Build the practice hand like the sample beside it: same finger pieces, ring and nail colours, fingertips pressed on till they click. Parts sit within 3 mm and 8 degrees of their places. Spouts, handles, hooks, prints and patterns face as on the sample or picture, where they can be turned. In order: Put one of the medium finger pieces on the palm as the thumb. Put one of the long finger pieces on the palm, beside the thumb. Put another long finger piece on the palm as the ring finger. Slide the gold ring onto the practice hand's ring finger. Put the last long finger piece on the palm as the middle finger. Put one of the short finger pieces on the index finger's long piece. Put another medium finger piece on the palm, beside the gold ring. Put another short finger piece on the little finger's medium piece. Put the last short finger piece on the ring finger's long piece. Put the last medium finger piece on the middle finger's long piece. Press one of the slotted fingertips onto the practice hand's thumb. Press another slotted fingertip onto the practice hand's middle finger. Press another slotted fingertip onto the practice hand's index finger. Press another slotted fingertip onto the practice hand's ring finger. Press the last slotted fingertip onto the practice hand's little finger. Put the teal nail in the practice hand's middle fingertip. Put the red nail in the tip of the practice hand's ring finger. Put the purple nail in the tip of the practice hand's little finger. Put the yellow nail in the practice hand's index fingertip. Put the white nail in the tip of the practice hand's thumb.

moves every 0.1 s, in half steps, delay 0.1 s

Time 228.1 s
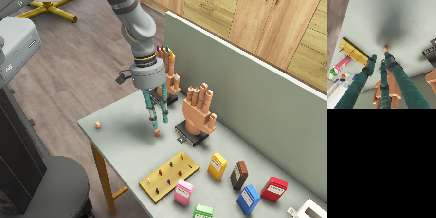C545 R506653385519595476446530579031e461534391

R499504501529542514500
R499508501526542514500
R499514501522536515500
R499520501514520509500
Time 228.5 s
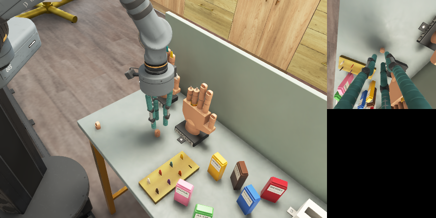C545 R506654385504600494473507596031e467533383

R500520503
R500512500
R500504500500500500500
hold
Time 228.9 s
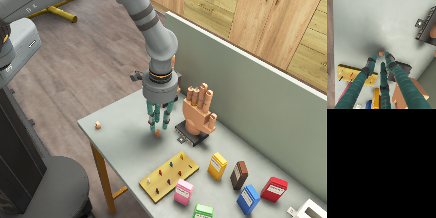C545 R506657386500600500482500598031e470537381

hold
hold
hold
hold
R492510497500508500500
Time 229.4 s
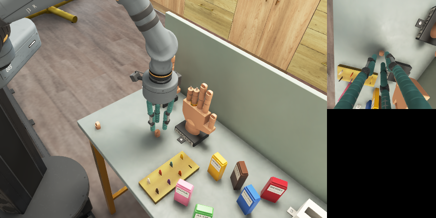C545 R506657386500600500482500598031e470537381

R486522494500514500500
R489532494500510500500
R494536497500504500500
R497534500
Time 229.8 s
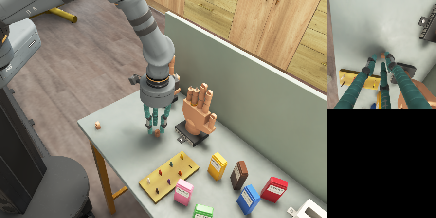C545 R504662385500600500488500599031e471539381

R500526500
R500512500
hold
R500500500
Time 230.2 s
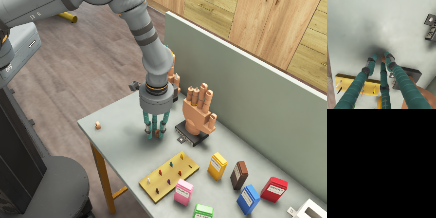C545 R503667385500600500489500599030e473543381

R500500500500500500478
hold
hold
hold
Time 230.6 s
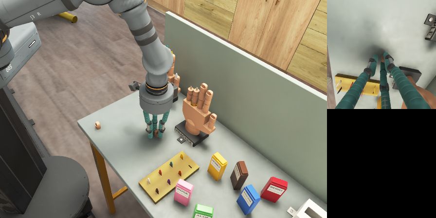C545 R503667385500600500489500599020e473543381

hold
hold
hold
hold
R500482500e489488497
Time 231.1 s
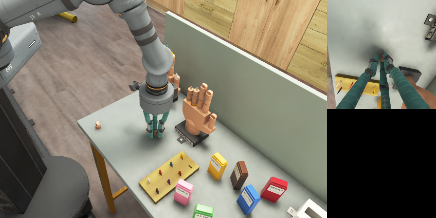C545 R503667385500600500489500599019e473543381

R500460500e478476493
R500430500500504500500e473454495
R503408500500506500500
R508398503500512500500
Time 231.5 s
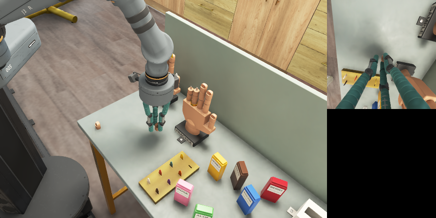C545 R504656385501600500491500600019e468537380

R513396505500520503500
R521398508500532503500
R528406510499542501500
R534420510499548501500
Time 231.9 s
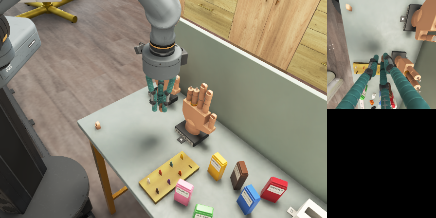C545 R507633386500600500509500600019e461524379

R535436511500550500500
R538450511500554500500
R538462511500554500500
R538472511500554500500
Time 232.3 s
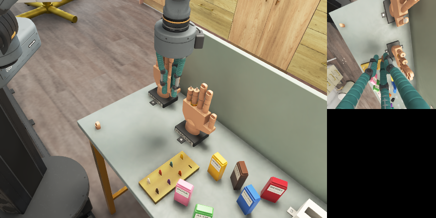C545 R515620388500600499547501588019e461521382

R538478511500554500500
R538480511500554500500
R536482513500554500500
R536482510499554499500
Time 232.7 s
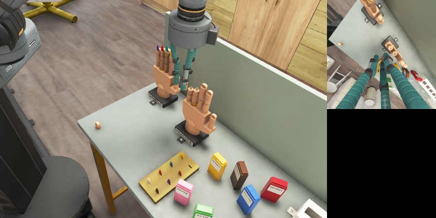C545 R523615390500600500578501562019e466523385

R536484510499554499500
R535488511500552500500
R532496511500546500500
R521506505499528499500
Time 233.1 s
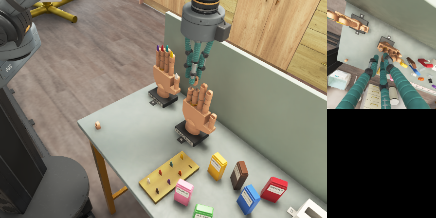C545 R530612393499600500596501526019e472527388

R508514500499512499500
hold
hold
R500500503
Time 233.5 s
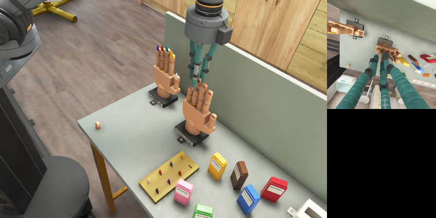C545 R532614393500600499599500517019e474530390

hold
R500500500
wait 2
R500502500
R501506499501500501500
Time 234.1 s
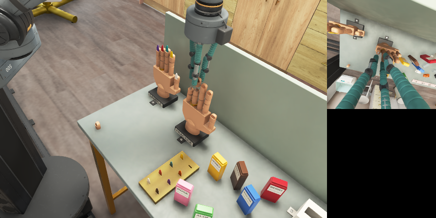C545 R532614393500600499598500517019e474530390

R501510499
R500512500
R500510500
R500510500
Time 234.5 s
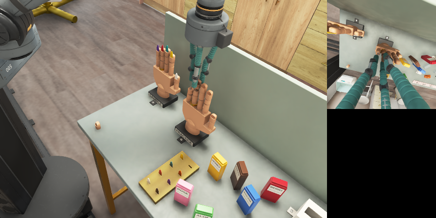C545 R532616393499600499598501517019e475531390

R500510500
hold
hold
R500512500
R500518500
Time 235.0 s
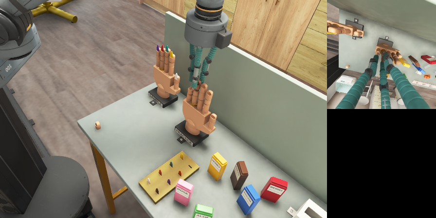C545 R532616393500600499598500517019e475531390

R500522500
R500524500
R500528500
R500532500
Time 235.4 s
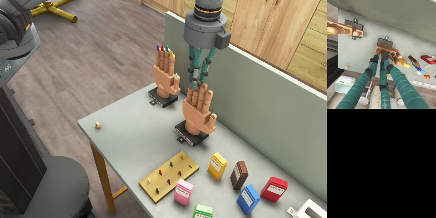C545 R532617393501600499598499517019e475531390

R500536500
R500540500
R500544500
R500548500
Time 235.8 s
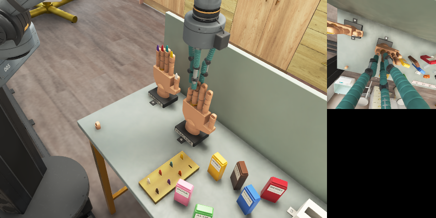C545 R532618393502600499598498517019e475531390

Re509524492
hold
hold
hold
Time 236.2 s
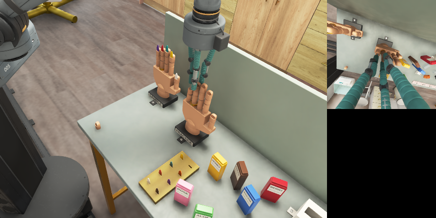C545 R532618393502600499598498517019e475532389

R500534500
R500526500
R500518500
R500510500
R500504500
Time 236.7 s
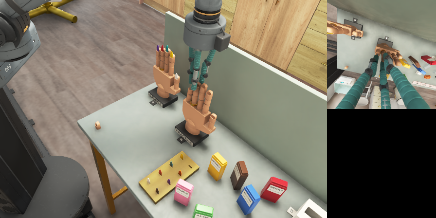C545 R532618393501600499598499517019e475532389

R500498500
R500496500
hold
hold
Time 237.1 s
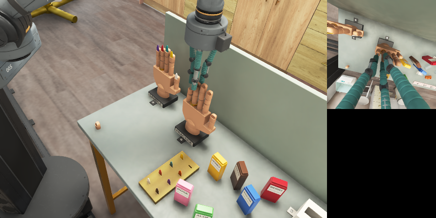C545 R533618393499600499598501517019e475533389

R500498500501500499510
R500500500500500500506
hold
hold
